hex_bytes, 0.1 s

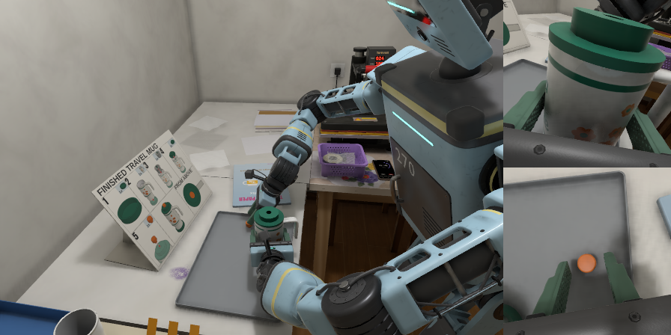R -29 706 882, -52 85 2, 4 0 100, 40. L 24 661 742, -3 15 99, 100 0 3, 82. Base. Camera 755, -2 51 86, 100 4 0

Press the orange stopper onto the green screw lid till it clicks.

7FA800836800800800A3980080080080080080057F800800800
